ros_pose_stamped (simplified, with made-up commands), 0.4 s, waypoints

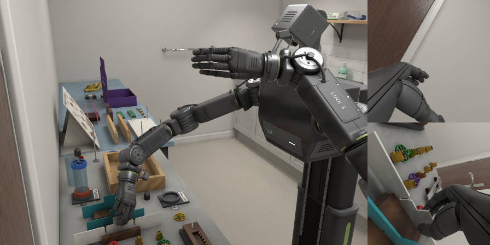R 652 -79 923, 50 3 -87, -5 100 1, 18, tips 12 24 105, 19 54 105, 5 55 106, -8 33 55, -18 33 50. L 464 146 1434, 52 -84 -15, -83 -46 -30, 81, tips 13 10 103, 18 -89 104, 3 -89 105, -11 -90 102, -24 -88 86. Base. Camera 794 810 1535, -35 -88 -32, -93 38 0
right_pose: {position: {x: 0.6519, y: -0.0791, z: 0.9233}, orientation: {x: -0.025, y: 0.966, z: 0.011, w: 0.259}}
right_gripper: {position: 0.0179}
right_thumb: {thumb_x: 0.0124, thumb_y: 0.0240, thumb_z: 0.1047}
right_index: {index_x: 0.0195, index_y: 0.0543, index_z: 0.1051}
right_middle: {middle_x: 0.0054, middle_y: 0.0547, middle_z: 0.1055}
right_ring: {ring_x: -0.0084, ring_y: 0.0335, ring_z: 0.0551}
right_little: {little_x: -0.0177, little_y: 0.0329, little_z: 0.0499}
left_pose: {position: {x: 0.4640, y: 0.1461, z: 1.4339}, orientation: {x: 0.598, y: -0.468, z: 0.611, w: 0.224}}
left_gripper: {position: 0.0806}
left_thumb: {thumb_x: 0.0126, thumb_y: 0.0103, thumb_z: 0.1033}
left_index: {index_x: 0.0178, index_y: -0.0890, index_z: 0.1043}
left_middle: {middle_x: 0.0033, middle_y: -0.0895, middle_z: 0.1053}
left_ring: {ring_x: -0.0106, ring_y: -0.0901, ring_z: 0.1021}
left_little: {little_x: -0.0237, little_y: -0.0879, little_z: 0.0857}
base: {forward: 0.0000, left: 0.0000, turn_left: 0.000}

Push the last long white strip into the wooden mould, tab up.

right_pose: {position: {x: 0.6518, y: -0.0792, z: 0.9232}, orientation: {x: -0.025, y: 0.966, z: 0.011, w: 0.259}}
right_gripper: {position: 0.0059}
right_thumb: {thumb_x: 0.0124, thumb_y: 0.0316, thumb_z: 0.1048}
right_index: {index_x: 0.0194, index_y: 0.0503, index_z: 0.1051}
right_middle: {middle_x: 0.0054, middle_y: 0.0474, middle_z: 0.1056}
right_ring: {ring_x: -0.0084, ring_y: 0.0335, ring_z: 0.0546}
right_little: {little_x: -0.0183, little_y: 0.0329, little_z: 0.0493}
left_pose: {position: {x: 0.4635, y: 0.1460, z: 1.4340}, orientation: {x: 0.597, y: -0.468, z: 0.612, w: 0.224}}
base: {forward: 0.0000, left: -0.0002, turn_left: 0.000}
